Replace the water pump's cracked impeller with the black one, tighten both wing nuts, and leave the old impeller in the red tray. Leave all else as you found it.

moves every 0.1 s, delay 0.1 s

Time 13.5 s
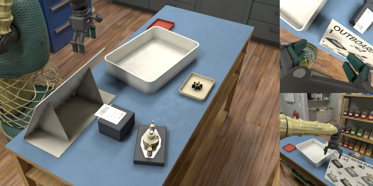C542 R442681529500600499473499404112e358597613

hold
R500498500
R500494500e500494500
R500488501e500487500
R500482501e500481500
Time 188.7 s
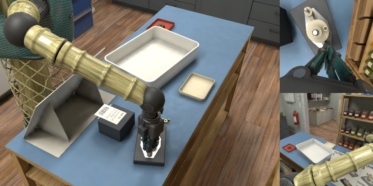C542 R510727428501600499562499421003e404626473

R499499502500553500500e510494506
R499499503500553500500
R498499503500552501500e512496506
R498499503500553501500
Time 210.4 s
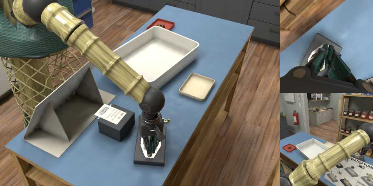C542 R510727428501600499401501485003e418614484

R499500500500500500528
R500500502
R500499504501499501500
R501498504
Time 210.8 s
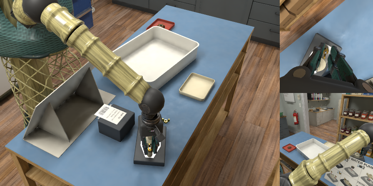C542 R510727428501600499401501485033e418614484

R500498503500496500500
R500496502500484499500
R500494501500470500500
R500493500500456500500e486510488
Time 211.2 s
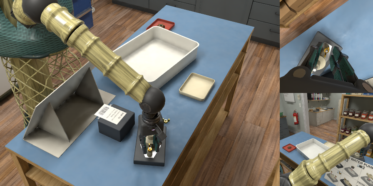C542 R510727429500600500403500474034e417614484

R500494501500447500500e482512486
R499495501500445499500e483513486
R499496501500445499500e486512488
R500498501500445500500e487514489
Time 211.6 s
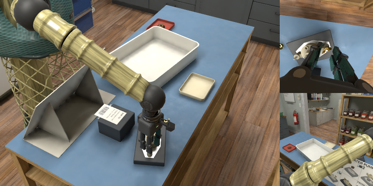C542 R510724429500600500445500416034e411619479

R501499502499445500500
R500500501499445500500
R499499501500445500500e490515490
R500498502500446500500
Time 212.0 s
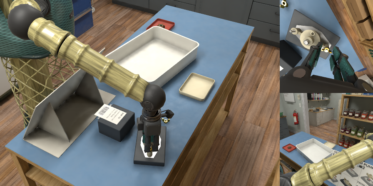C542 R510724429500600500524500403034e406624474

R500499502500446499500
R500500502500446499500e493514492
R499503501500447500500
R500505501500451500500
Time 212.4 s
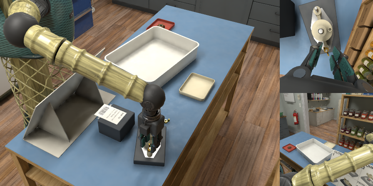C542 R510724429500600500587500451034e402629471

R500507501500454500500e497515494
R500506502500467500500
R499503502500485500500
hold
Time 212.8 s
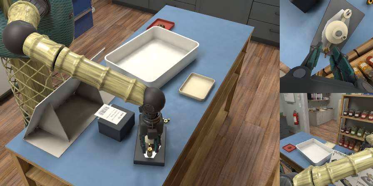C542 R510727429500600500599500513034e401634469

hold
R500498502
hold
hold
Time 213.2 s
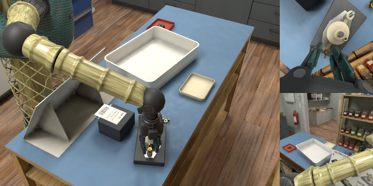C542 R510727429500600500599500516034e401634469

R500499501
hold
hold
R500500502500500500466
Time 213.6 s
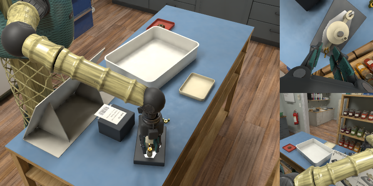C542 R510727428500600500599500516034e401634469

hold
hold
R499500500
hold
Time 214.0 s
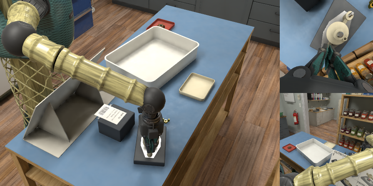C542 R510727429500600500599500516003e401634469

R500500500500514500500
R500500501500535500500
R500500501500548500500
R500500501500552500500e506494504
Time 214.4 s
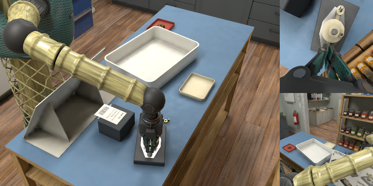C542 R510727429500600500598500483003e402633470

R500500501500553500500
R499501501500554501500
R499501501500555501500e509491506
R499501501500554501500
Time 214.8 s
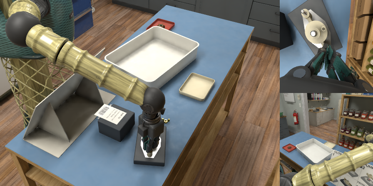C542 R510727429501600500557500418003e404628472

R499501502500555501500
R499501502500555501500e511489509
R499501502501555501500
R498501502501555501500
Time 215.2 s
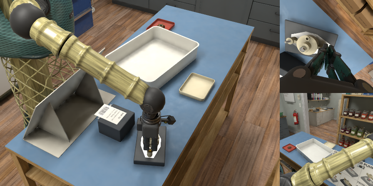C542 R510727428501600499478500402003e408623476

R498501503500555501500e514488512
R499501503500555501500
R499501503501555501500
R499501504501554501500e518490513
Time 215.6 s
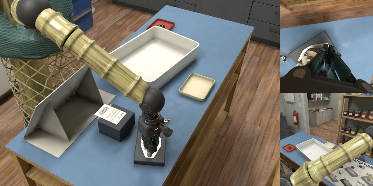C542 R510727428501600499413501450003e414617481

R499501504501551501500e517492512
R499501504501545501500e516495511
R499501504501538501500
R500501504501531501500
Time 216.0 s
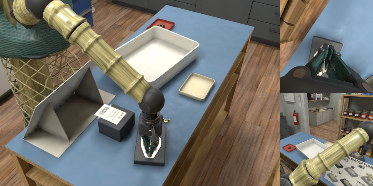C542 R510727428501600499401501512003e420611487

R500501504501523500500
R500501504501512500500
hold
hold
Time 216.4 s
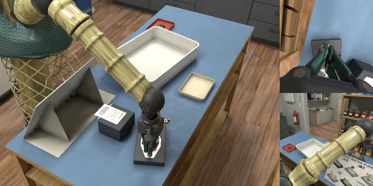C542 R510727428500600499410501543003e424609490

R500499501500500500500
hold
hold
hold
R500499501
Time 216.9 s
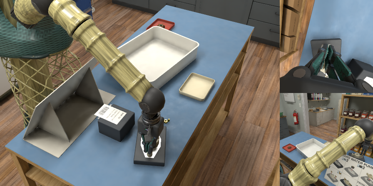C542 R510727428500600499410501543003e424610490

hold
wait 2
R500499501500500500536
hold
hold
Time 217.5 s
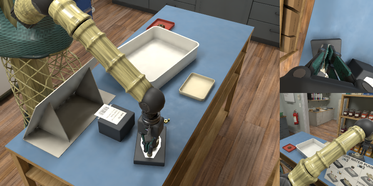C542 R510727428500600499409501542003e424610490

hold
R499497501
R500487502501501500500
R501476505501500500500
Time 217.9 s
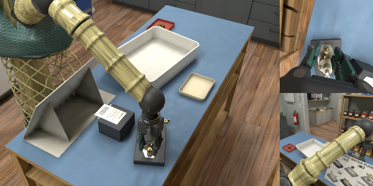C542 R510727428500600499409501542042e424610490

R503470510501489500500
R506473517500476500500
R511483529500468500500e490491501
R515494540500463500500e494494501
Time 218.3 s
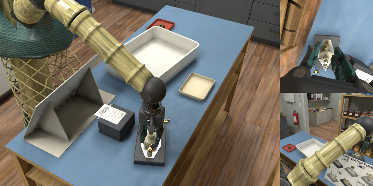C542 R511716432500600500404500527042e421605492

R517500544500461500500e497496501
R518501546500460500500e500497502
R518501547500460500500e501499501
R518501547500459500500e502501501
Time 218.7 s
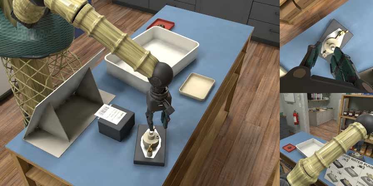C542 R518716449500600500404500471042e419602493

R518503546500459500500e504503500
R517507545501460500500
R515517539501461500500
R512526531501463499500
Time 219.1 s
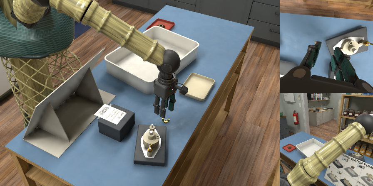C542 R526717469500600499439499421042e421603493

R507531520500467499500e507520491
R503528509500474499500e505521489
R501519503501484500500
R500507501500493500500
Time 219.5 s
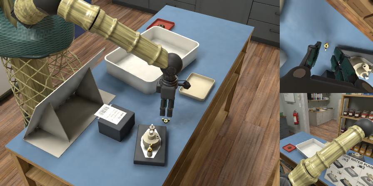C542 R529730478500600499483499401042e425611490

R500501501
hold
hold
hold
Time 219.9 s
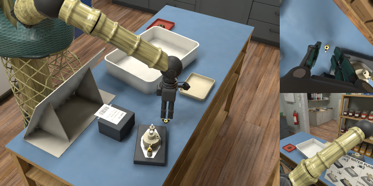C542 R530732479500600499490499401042e426612490

hold
hold
R499499500
hold
hold
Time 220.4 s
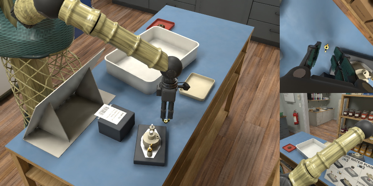C542 R529732478500600499489499401042e426612490

hold
R500508500500500500492
R500518500
R500524500500501500500
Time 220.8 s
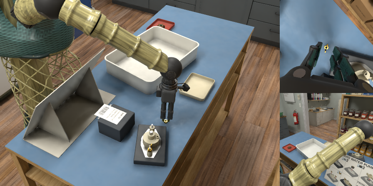C542 R529734478500600500489500401034e426613490

R500523500
R499515500
R499506500
R500500501
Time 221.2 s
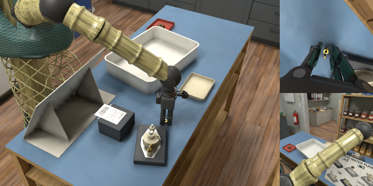C542 R529743478500600500489500401034e429617489

hold
hold
hold
R500499500500500500466
hold
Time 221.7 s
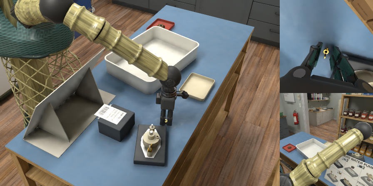C542 R529743478500600500489500401034e430617490

hold
hold
hold
hold
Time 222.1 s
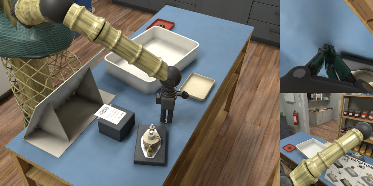C542 R529743478500600500489500401003e430617489

R499494501500498500500
R499484501500494500500e491497496
R500473501500484500500
R500467500500470500500
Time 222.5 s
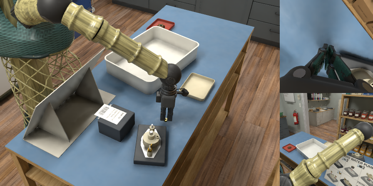C542 R529738478500600500496500400003e428616489

R498466499500462500500
R496466496500459500500e478502487
R491470491500458500500e475505484
R487475485500458500500e474507483
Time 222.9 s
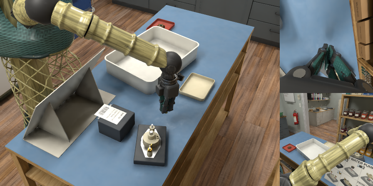C542 R528724477501600500550499413003e419615485

R483482480500459500500e473510483
R481490477500459501500e474514483
R479496475500458501500e474517482
R478499474500459500500e474517483
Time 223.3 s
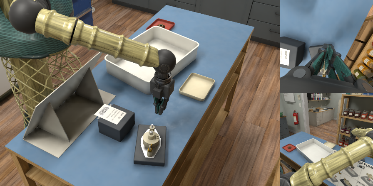C542 R521717467500600500591500459003e407620477

R481505478500462500500e478519485
R486512485499466500500
R492514491499476500500
R497509497500489500500
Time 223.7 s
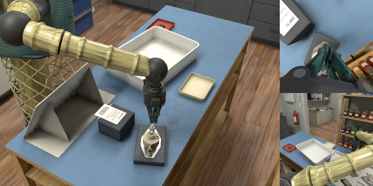C542 R513721459500600500599500511003e398627471

R500502501
R500499502
hold
hold
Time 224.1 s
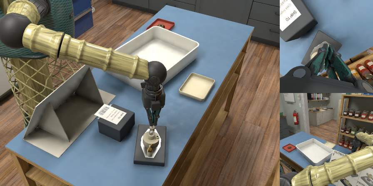C542 R513722458500600500599500516003e398629470

hold
R500501500
R500503501
R500504502
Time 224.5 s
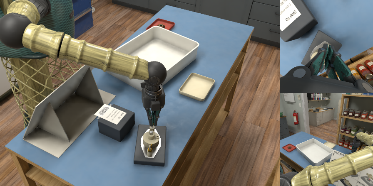C542 R513723458500600500599500516003e398629470

R500505502
R500505501
R500505500
R500505500
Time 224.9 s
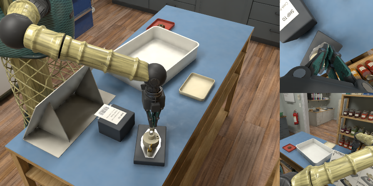C542 R513725458500600500599500516003e398629470

R500505500
R500505500
hold
R500500500
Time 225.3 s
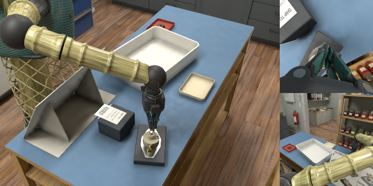C542 R513727459500600501599500516003e399630470

hold
hold
R500500500499522500500
R500500500499544500500e504492504
R500500500499552500500
